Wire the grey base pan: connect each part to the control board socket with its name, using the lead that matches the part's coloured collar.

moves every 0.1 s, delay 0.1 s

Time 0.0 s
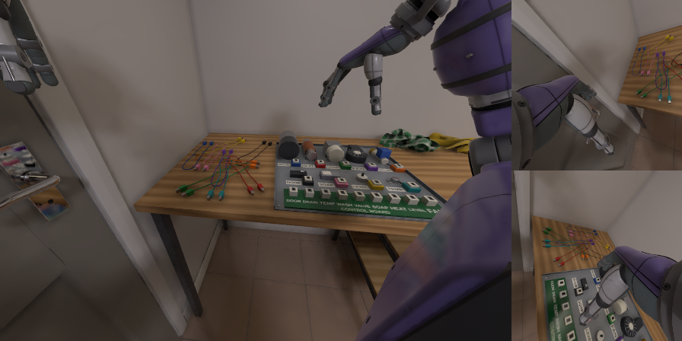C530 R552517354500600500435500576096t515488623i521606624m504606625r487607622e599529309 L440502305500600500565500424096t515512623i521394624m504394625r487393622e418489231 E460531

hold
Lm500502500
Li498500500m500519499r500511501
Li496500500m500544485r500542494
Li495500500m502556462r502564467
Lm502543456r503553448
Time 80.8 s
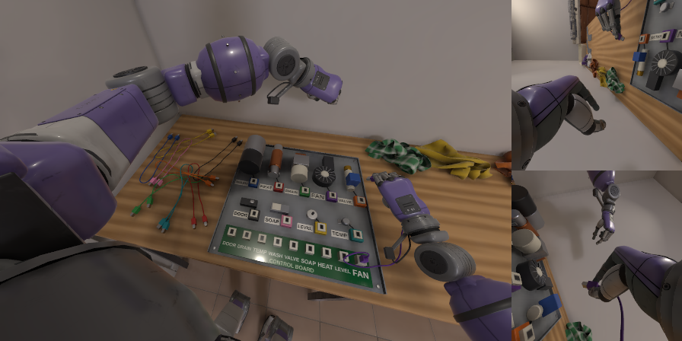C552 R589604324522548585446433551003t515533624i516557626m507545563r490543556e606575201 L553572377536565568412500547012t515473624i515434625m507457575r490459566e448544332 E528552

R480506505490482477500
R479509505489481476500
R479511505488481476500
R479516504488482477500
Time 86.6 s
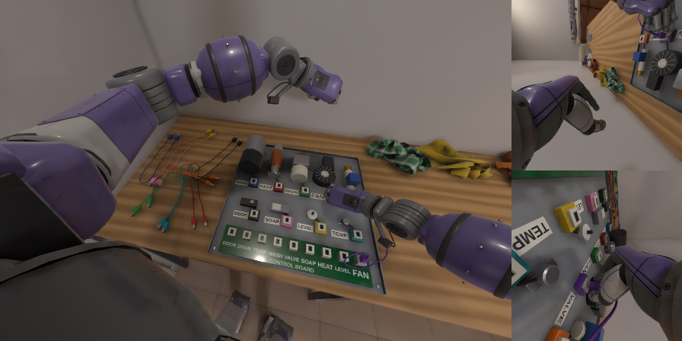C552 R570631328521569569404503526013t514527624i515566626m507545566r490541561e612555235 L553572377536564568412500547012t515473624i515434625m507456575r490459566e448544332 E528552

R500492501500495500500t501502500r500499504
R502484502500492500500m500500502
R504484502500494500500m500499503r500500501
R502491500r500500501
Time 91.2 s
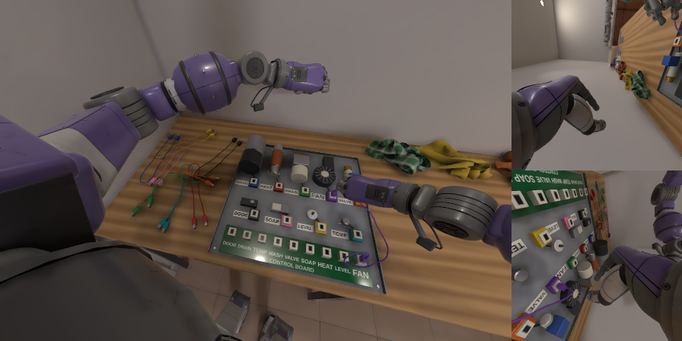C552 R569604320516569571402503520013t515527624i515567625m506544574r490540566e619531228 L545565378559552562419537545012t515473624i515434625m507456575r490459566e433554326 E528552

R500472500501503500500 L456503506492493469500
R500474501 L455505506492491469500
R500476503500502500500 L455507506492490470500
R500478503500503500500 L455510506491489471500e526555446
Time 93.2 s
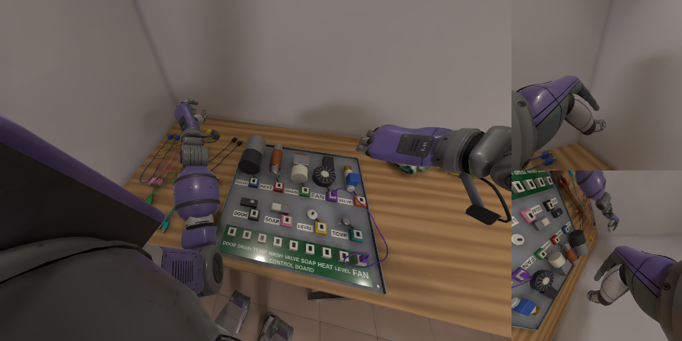C552 R569572323525567570406502533013t515527624i515567625m506544574r490540566e619519223 L448588391517533593570562465012t515473624i515434625m507456575r490459566e469606267 E528552

L448527509478483480500e463496526
L449530509478484480500e473493531
L451534509479485481500e484490534
L453537510481486483500
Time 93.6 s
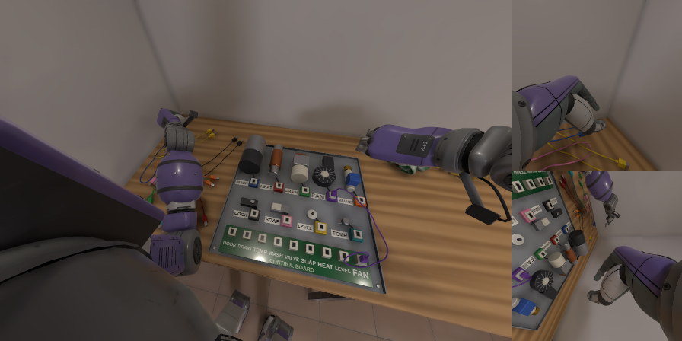C552 R569572323525567570406502533013t515527624i515567625m506544574r490540566e619519223 L427600394509556582591529470012t515473624i515434625m507456575r490459566e456605277 E528552

L456541510484488485500
L461544508487491488500
L471542506
L483537505498499499500
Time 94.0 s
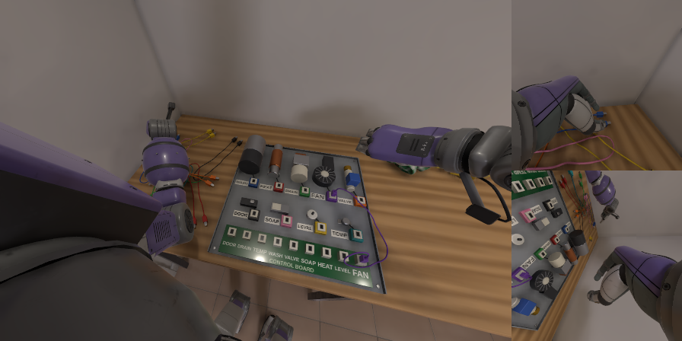C552 R569572323525567570406502533013t515527624i515567625m506544574r490540566e619519223 L408618398510572568599502483012t515473624i515434625m507456575r490459566e449599290 E528552

L491531503
L496521502
L499510501
hold
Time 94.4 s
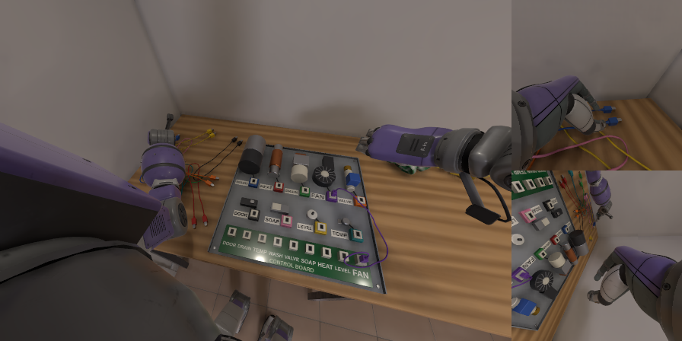C552 R569572323525567570406502533013t515527624i515567625m506544574r490540566e619519223 L403631399511573567599500484012t515473624i515434625m507456575r490459566e446598291 E528552

hold
hold
hold
L504505510500503500500
L507511519500505499500
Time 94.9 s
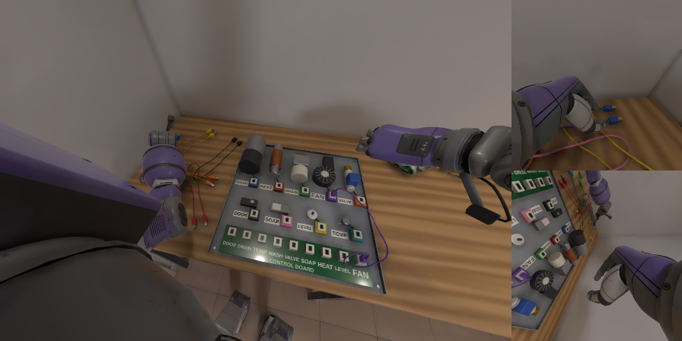C552 R569572323525567570406502533013t515527624i515567625m506544574r490540566e619519223 L403632400511573567599501484012t515473624i515434625m507456575r490459566e446598291 E528552

L506514521500505499500
L504514517
L502512511500502500500
L502509506t500498500i500503500
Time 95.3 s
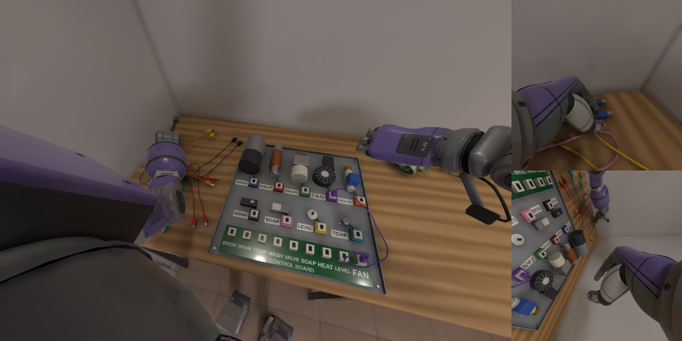C552 R569572323525567570406502533013t515527624i515567625m506544574r490540566e619519223 L406637408515573566598500478012t515473624i515434625m507456575r490459566e445594298 E528552

L499505503t500496500i501505500
L497501502t500496500
Lt500496500i501505500
Lt499496500i500505500
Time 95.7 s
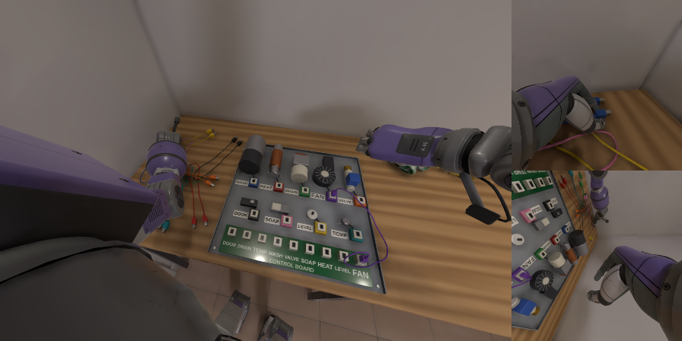C552 R569572323525567570406502533013t515527624i515567625m506544574r490540566e619519223 L405639409516573566597500477007t516469624i516438625m507456575r490459566e444592300 E528552

Li500505500
Lt499496500
L500500500t500497499i501504499m500500499r500500499
L500495500t500493498i501508497m500500497r500500497
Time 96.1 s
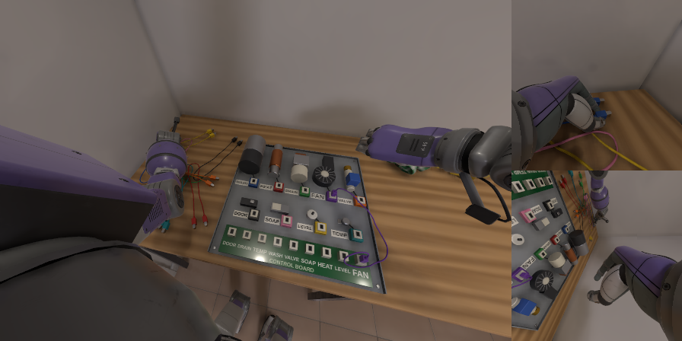C552 R569572323525567570406502533013t515527624i515567625m506544574r490540566e619519223 L405639409516573566597500477004t516468625i516441626m507456575r490459566e444592301 E528552

L500488500t500492497
L500478500t500495498i500504498m500500497r500500497e504503497
L500469500m500500497r500500497
L501459502m500500497
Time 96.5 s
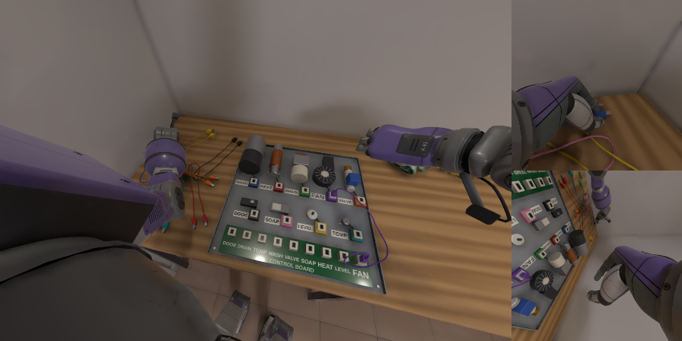C552 R569572323525567570406502533013t515527624i515567625m506544574r490540566e619519223 L405632409516573566597500477003t515467624i516442625m507456571r490459563e444593300 E528552

L502453504501500501500t501496499m500500497r500500497
L504447506503503507500
L507444508505506514500
L510442510507507520500
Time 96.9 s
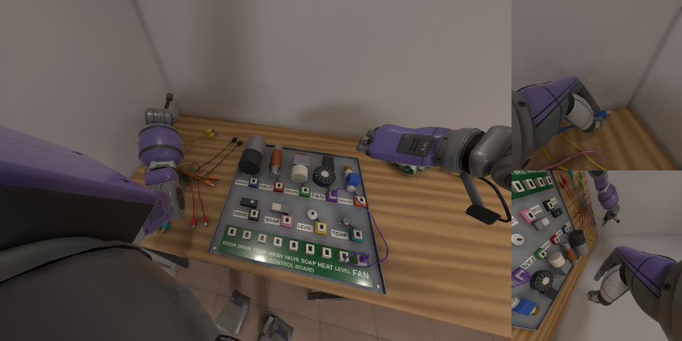C552 R569572323525567570406502533013t515527624i515567625m506544574r490540566e619519223 L406612411513572568597507475003t516467624i516442625m507456568r490459560e444593300 E528552

L512440513508507523500t500496499m500500499r500499500e499497503
L512442514508507524500t500495499i501505499m500500498e499495506
L512442515509506526500t500493498i501507498r500499499
L513443515509504528500i501508498m500500497r500499498
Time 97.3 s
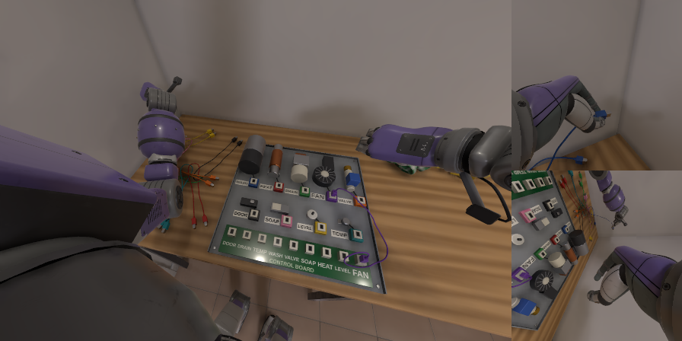C552 R569572323525567570406502533013t515527624i515567625m506544574r490540566e619519223 L411587416496566575586541468004t516467624i516442625m507456567r490459560e444591301 E528552

L514444514508503527500t501491498i501509497
L514442515508502527500t501490498i502509497m500499498r500499498
L513443515508500527500t501489497i502510496m500499498
L513444514508499526500r500499498
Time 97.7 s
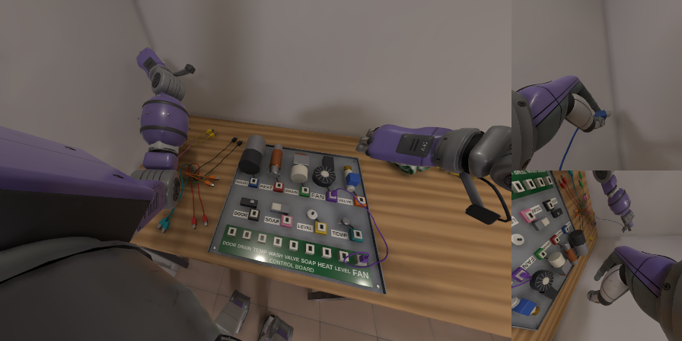C552 R569572323525567570406502533013t515527624i515567625m506544574r490540566e619519223 L416562423475551582561574472003t515467624i516443625m507455564r490457557e442587306 E528552

L513444514508498525500e502482518
L512443514508497524500e502479520
L511444513507496522500
L509442511506496520500
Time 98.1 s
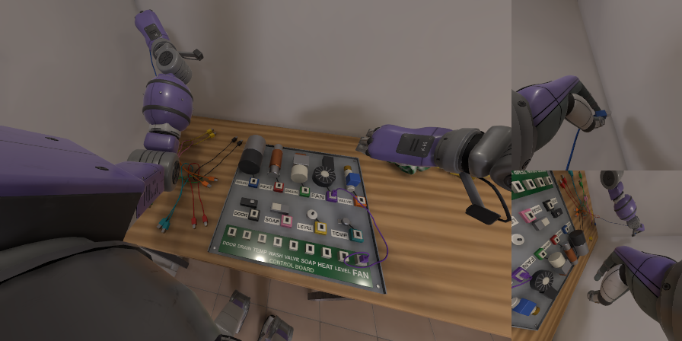C552 R569572323525567570406502533013t515527624i515567625m506544574r490540566e619519223 L420538429457530585532593483003t516467624i516442625m507455563r490457556e442579314 E528552

L508441510506496517500
L507441509505496513500
L506441508504497509500
L504446505502499505500t501492497i501508497
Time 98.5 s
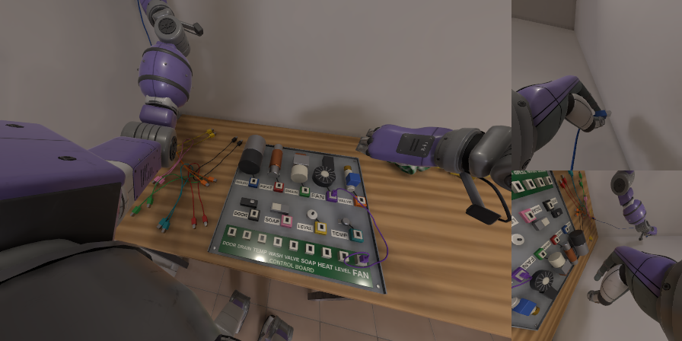C552 R569572323525567570406502533013t515527624i515567625m506544574r490540566e619519223 L423513433447513584511599492003t516467624i516442625m507455563r490457556e443567322 E528552

L503454503t501495499i500505499
L502466501t501496499i500503499m500500501r500501501
L501475500t500495499i500505499m500501502r500501502
L500487500t500496499i501504499
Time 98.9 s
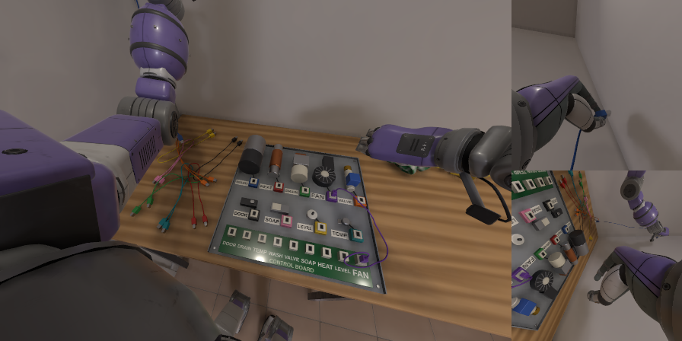C552 R569572323525567570406502533013t515527624i515567625m506544574r490540566e619519223 L424495434446511584508599493004t516467624i516442625m507455563r490457556e446556328 E528552

L500496500m500501502r500501502
hold
hold
hold
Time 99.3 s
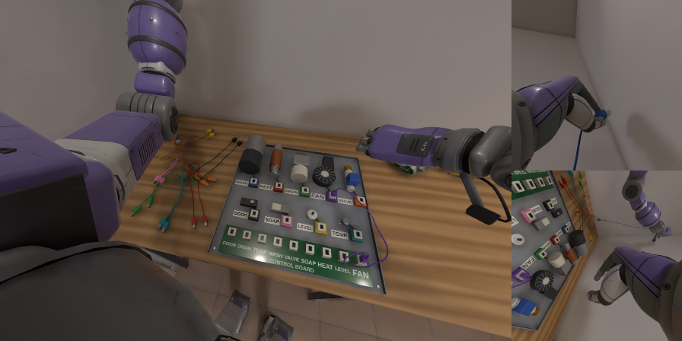C552 R569572323525567570406502533013t515527624i515567625m506544574r490540566e619519223 L424493434447511584508599493004t516467624i516442625m507456566r490458558e446554329 E528552

hold
hold
hold
hold
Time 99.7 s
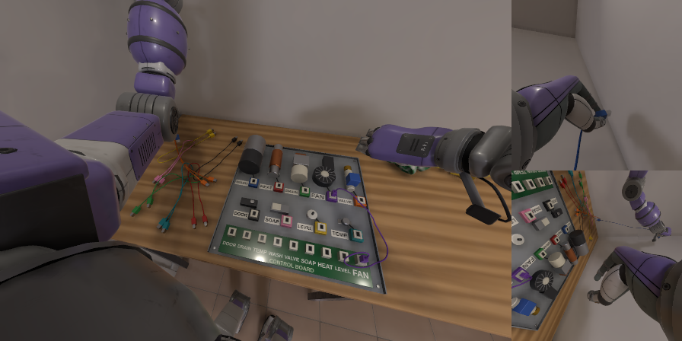C552 R569572323525567570406502533013t515527624i515567625m506544574r490540566e619519223 L424493434447511584508599493004t516467624i516442625m507456566r490458558e446554329 E528552

hold
hold
hold
hold
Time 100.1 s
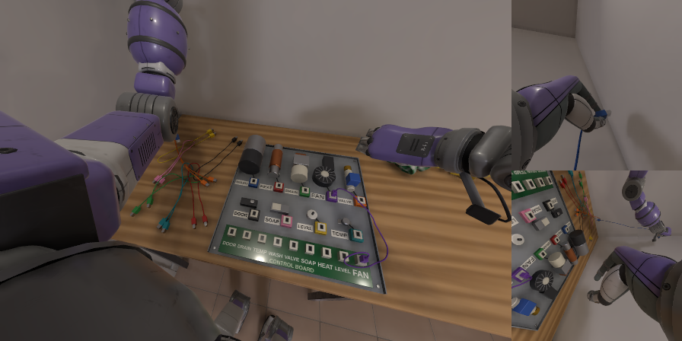C552 R569572323525567570406502533013t515527624i515567625m506544574r490540566e619519223 L424493434447511584508599493004t516467624i516442625m507456566r490458558e446554329 E528552

hold
hold
L508500498
L517500495
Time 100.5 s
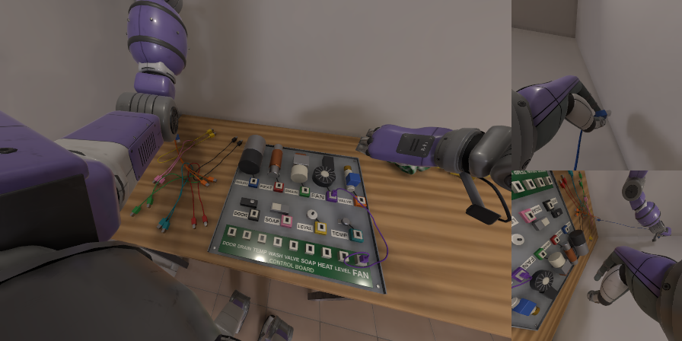C552 R569572323525567570406502533013t515527624i515567625m506544574r490540566e619519223 L424493434446511584508599493004t516467624i516442625m507456566r490458558e446554329 E528552

L526500492
L532499490
L538500489
L541500487
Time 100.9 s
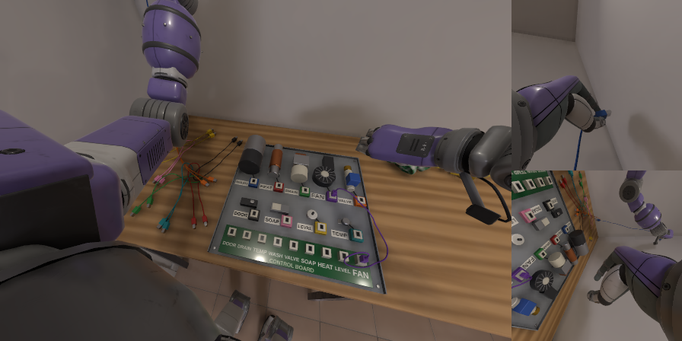C552 R569572323525567570406502533013t515527624i515567625m506544574r490540566e619519223 L435493430447511584508599493004t516467624i516442625m507456566r490458558e451557328 E528552

L542500487
L543500487
L538500489
L532500490
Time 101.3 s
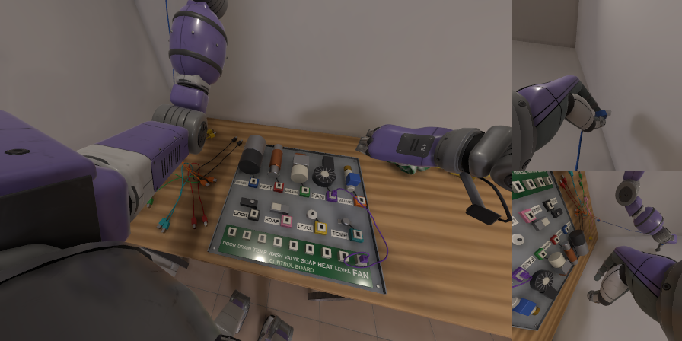C552 R569572323525567570406502533013t515527624i515567625m506544574r490540566e619519223 L453494425447511584508599493004t516467624i516442625m507456566r490458558e461560327 E528552

L524500492
L516500495
L509500498
L503499499t499495499m499500501r500500501
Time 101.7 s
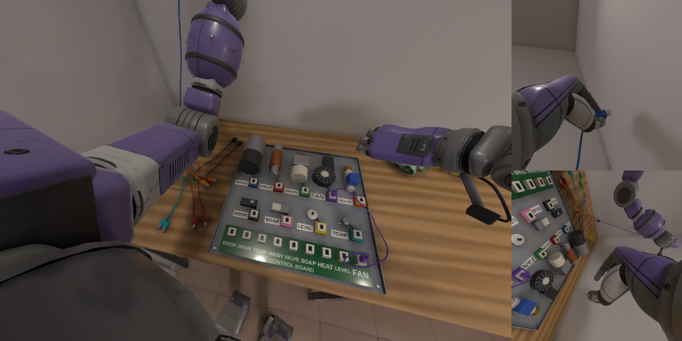C552 R569572323525567570406502533013t515527624i515567625m506544574r490540566e619519223 L462494422447511584508599493004t516468624i516442625m507456566r490458558e467562326 E528552

hold
hold
hold
hold
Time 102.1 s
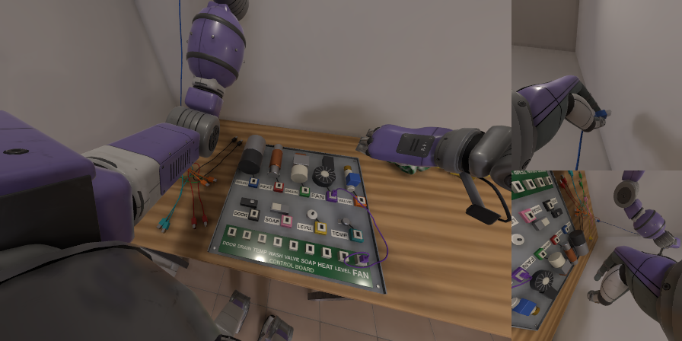C552 R569572323525567570406502533013t515527624i515567625m506544574r490540566e619519223 L462493422447511584508599493004t516467624i516442625m506456567r490458559e467562326 E528552

hold
L505522499e495512494
L511542498e494523489
L521547496
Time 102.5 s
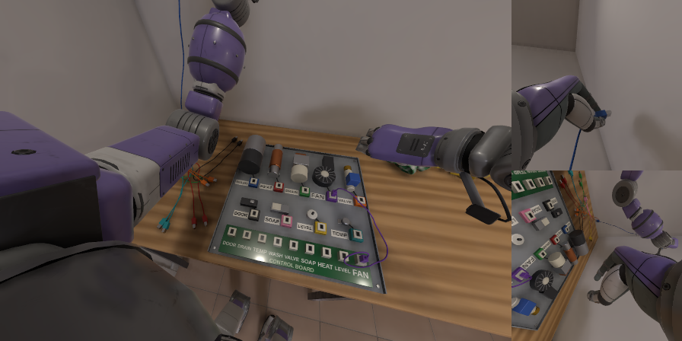C552 R569572323525567570406502533013t515527624i515567625m506544574r490540566e619520223 L464499422447511584508599493003t516467624i516442626m506456567r490458559e467563326 E528552

L530534494t500494498i501506498
L537517492t500495498i500505498
L540506492i500504499
L532495493
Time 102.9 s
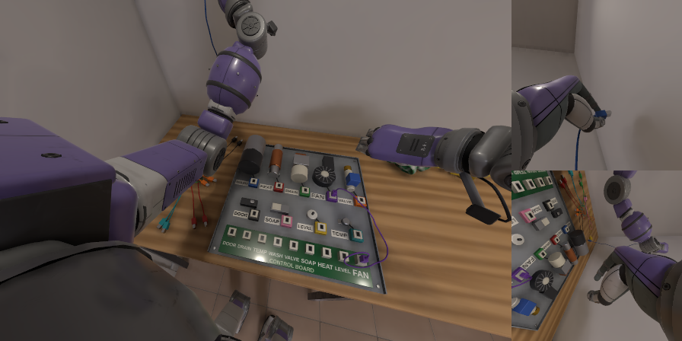C552 R569572323525567570406502533013t515527624i515567625m506544574r490540566e619519223 L476511419447510584508599493003t516467624i516442625m506456567r490458559e470571321 E528552

L522492495e510491503
L510493498t500496499
L502497500
hold
